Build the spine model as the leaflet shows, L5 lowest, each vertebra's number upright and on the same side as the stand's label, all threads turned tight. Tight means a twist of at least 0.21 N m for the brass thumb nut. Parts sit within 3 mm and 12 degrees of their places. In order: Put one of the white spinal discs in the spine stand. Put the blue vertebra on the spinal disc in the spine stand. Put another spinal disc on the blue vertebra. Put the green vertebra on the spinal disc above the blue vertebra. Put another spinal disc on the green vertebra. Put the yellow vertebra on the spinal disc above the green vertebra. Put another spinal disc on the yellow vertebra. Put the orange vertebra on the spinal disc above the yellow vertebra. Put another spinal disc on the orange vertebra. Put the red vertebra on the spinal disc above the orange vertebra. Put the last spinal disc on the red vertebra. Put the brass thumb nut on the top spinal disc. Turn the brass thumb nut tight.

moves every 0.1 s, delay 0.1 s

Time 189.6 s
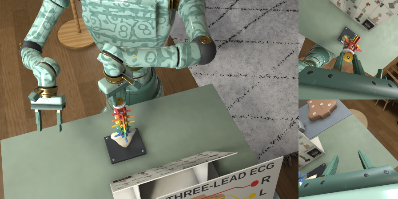C553 R407752404497577436400501505061e374739495 L471729420500600500412500453026e540687437

L499501502501558499500
L499501502501557499500
L499501502501557499500
L499501502502558499500e494513500
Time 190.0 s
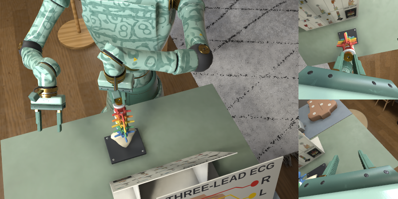C553 R408752404497577436400500505061e374739495 L471729420500600499406500533026e538694437

L499501502502558498500e496505500
L499501502501557499500e498502500
L499501502501558499500e499501500
L499501502501558499500e499501500
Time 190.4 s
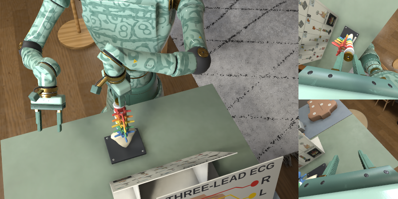C553 R408752404497577436400500505061e374739495 L471729420500600500461500592026e537696437

L498501502501554499500
L498501502501535499500
hold
hold
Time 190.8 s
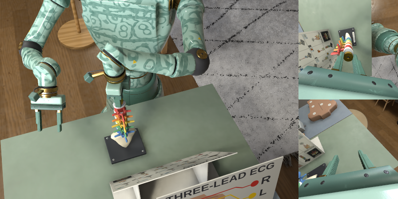C553 R408752404497577436400500505061e374739495 L471729420501600499512500599026e536698437

hold
L498501502500500501515
hold
hold
hold
